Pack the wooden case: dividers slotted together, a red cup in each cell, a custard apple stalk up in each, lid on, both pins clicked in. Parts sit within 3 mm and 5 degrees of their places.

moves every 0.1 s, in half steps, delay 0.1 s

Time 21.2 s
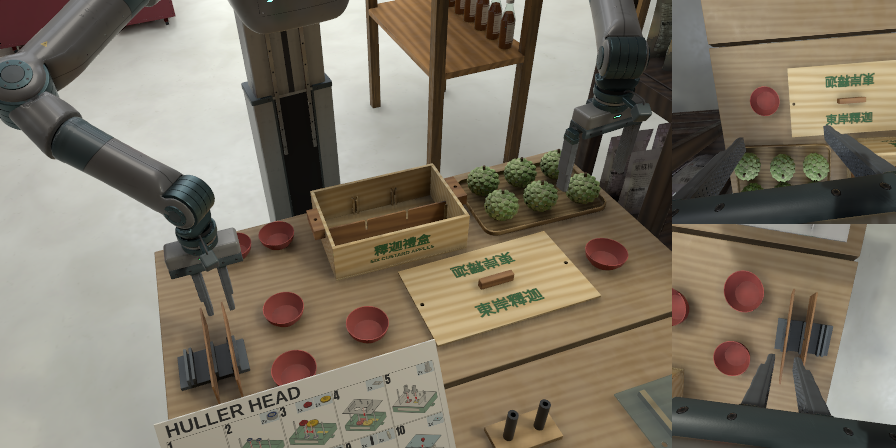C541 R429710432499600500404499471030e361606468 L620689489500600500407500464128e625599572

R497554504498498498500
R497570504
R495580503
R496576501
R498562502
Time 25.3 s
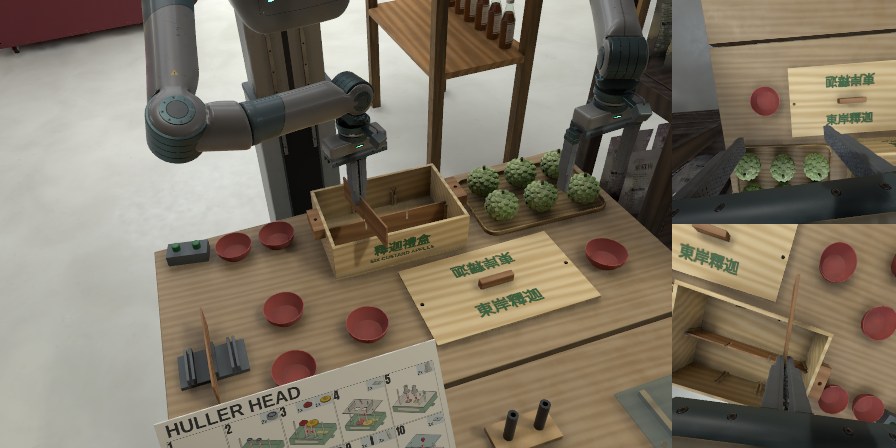C541 R501703501500600500410500456003e426625462 L620689489500600500407500464128e625599572

R596502595500494500500
R591500590500494498500
R572500572
R549498552500496498500
R525498527
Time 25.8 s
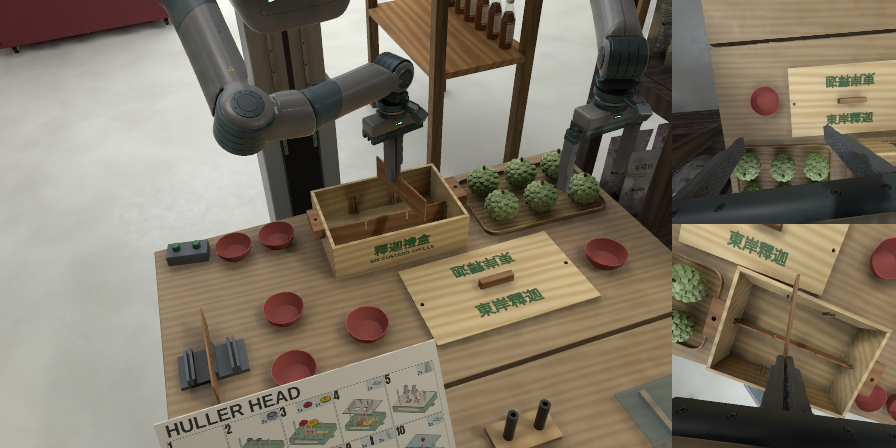C541 R521703520499600500412499452003e452629472 L621689489500600500407500464128e625599572

hold
hold
hold
hold
hold
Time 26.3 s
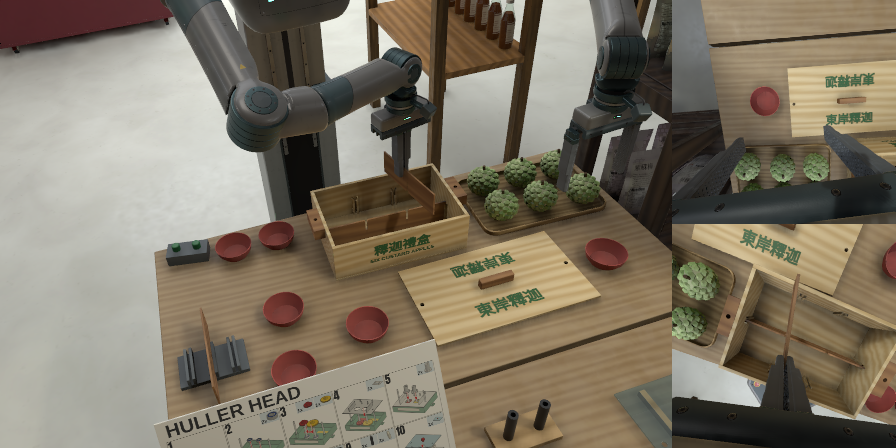C541 R525703523500600500413500451003e456629474 L620689489500600500407500464128e625599572

hold
hold
R496500501
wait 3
R498512500
R498528500500502500500
R498542500498510500500
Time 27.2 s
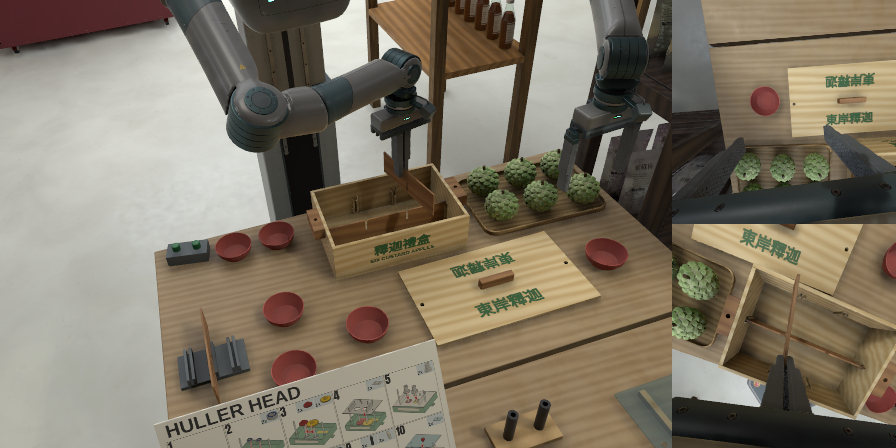C541 R525704523500600500413500451003e456630474 L620689489500600500407500464128e625599572

R502546502498522500500
R505544505498534500500
R507540505500538500500
R504540503500530500500
R502540500500518498500
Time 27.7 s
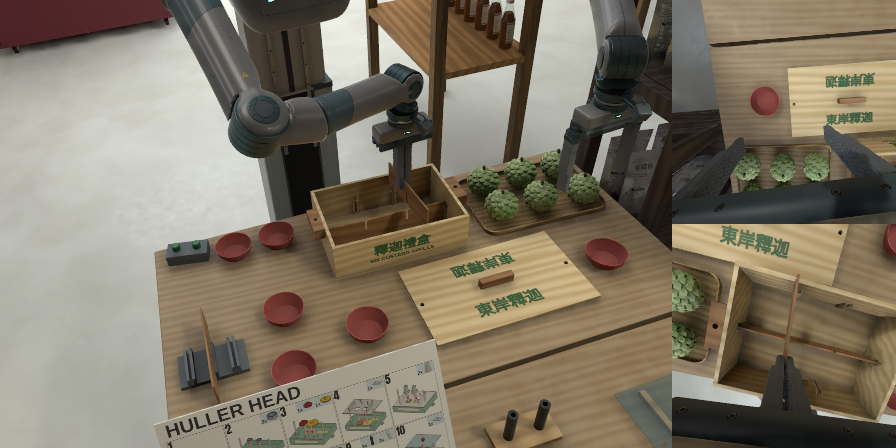C541 R526713524499600499406499466003e455636479 L620689489500600500407500464128e625599572

R498542500
R498544500
R498552500500500500500
R498558500
R498556500
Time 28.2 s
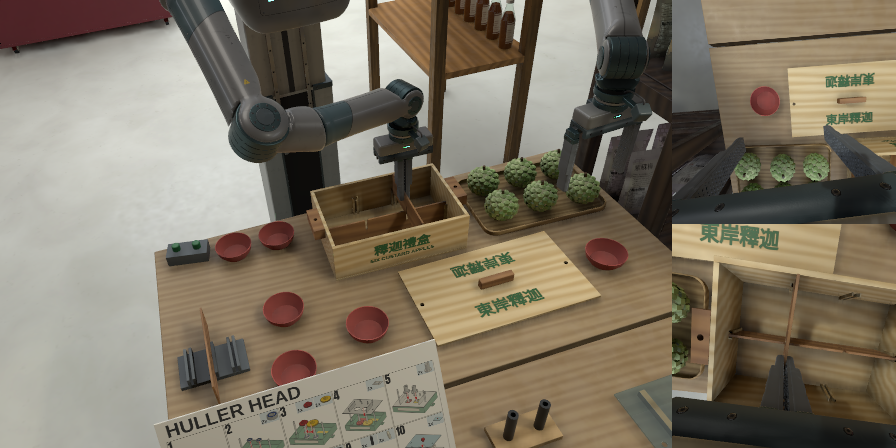C541 R526723524500600500404500474003e454641482 L620689489500600500407500464128e625599572

R498548500
R498530500
R498514500
hold
hold
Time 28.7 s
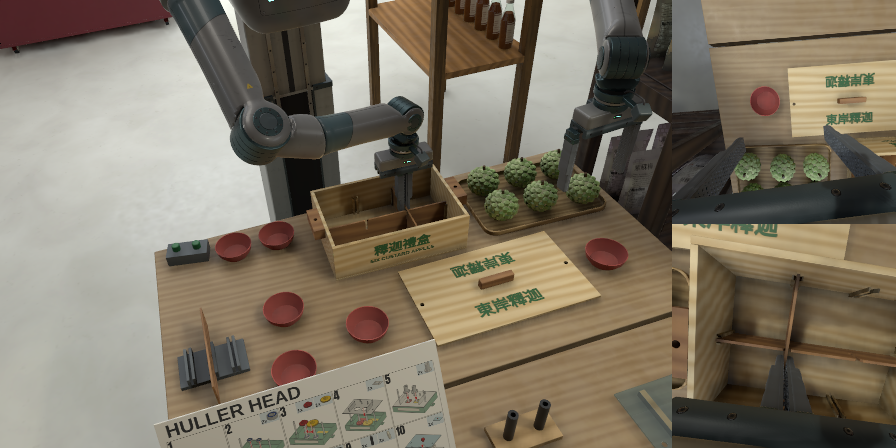C541 R526732524500600500404500474003e454645485 L620689489500600500407500464128e625599572

hold
R498498500500500500517
hold
hold
hold
R498496502
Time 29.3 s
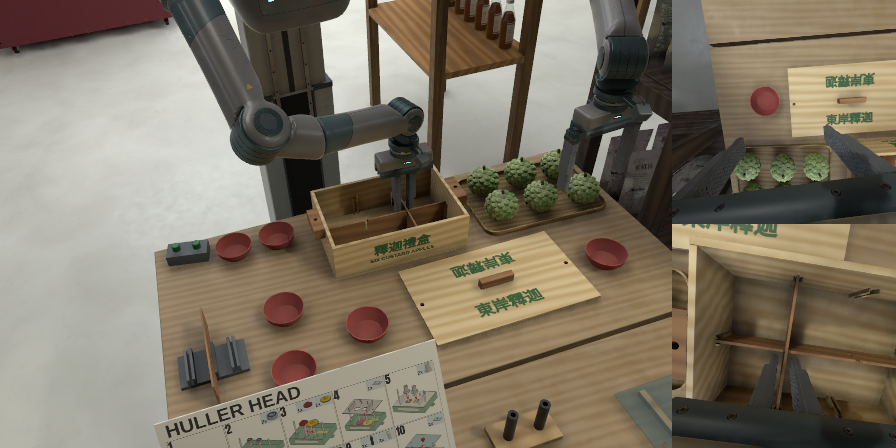C541 R526732524500600500404500474020e454645485 L620689489500600500407500464128e625599572

R498482502
R498460502
R498424502e502474478
R494398499
R475390481
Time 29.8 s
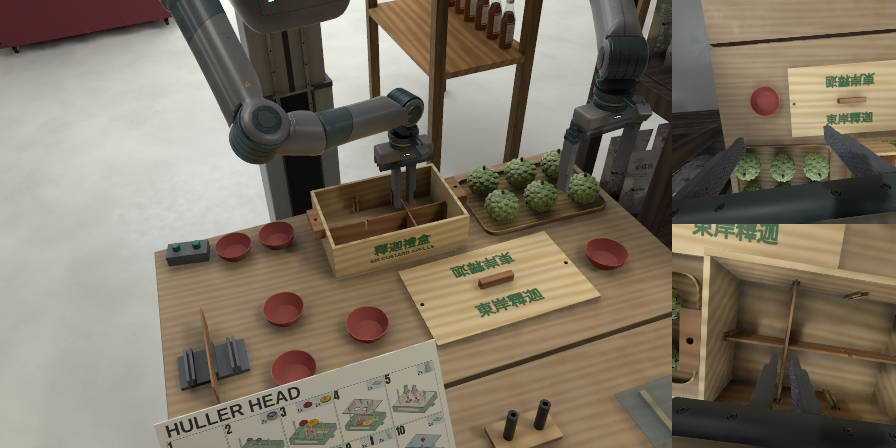C541 R526725524500600500404500474020e454642483 L620689489500600500407500464128e625599572

R452404461
R425438435
R405470419500500500510
R394492411
R393500409
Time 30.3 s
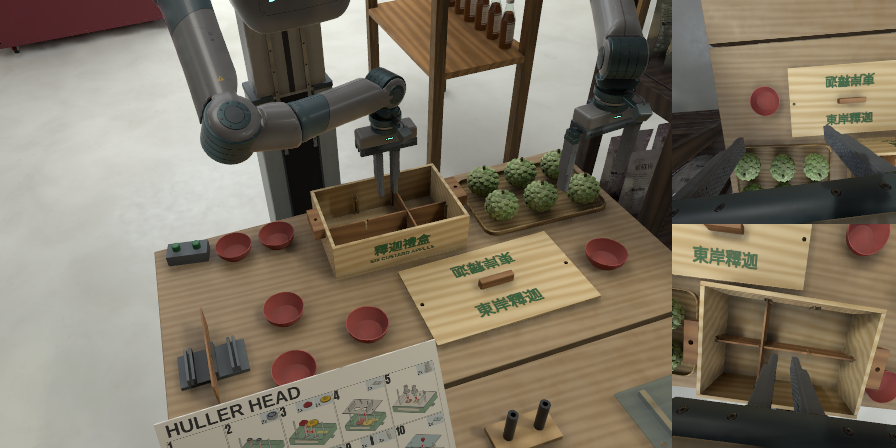C541 R514709512500600499404500473030e443633471 L620689489500600500407500464128e625599572

R393500409500498502500
R393500409e376472467
R393500409
R393500409
R393500409
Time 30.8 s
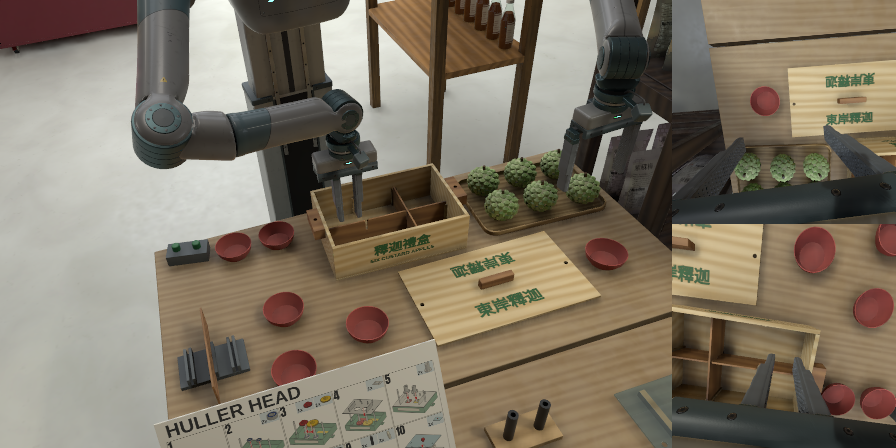C541 R491710493500600500404500473030e416627462 L620689489500600500407500464128e625599572

R393500409
R393500409500498500500
R393500407
R393498407
R393500409
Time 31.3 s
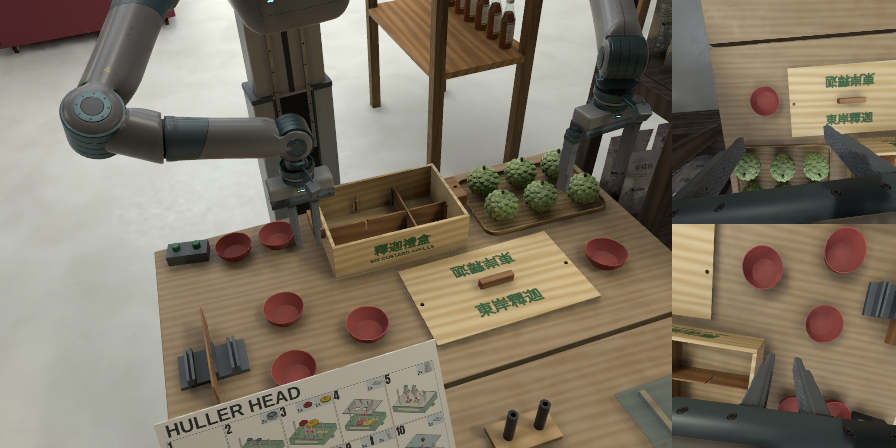C541 R468710473500600500404500472030e390619461 L620689489500600500407500464128e625599572

R393500409
R393500409
R393498407
R393498409
R393500409
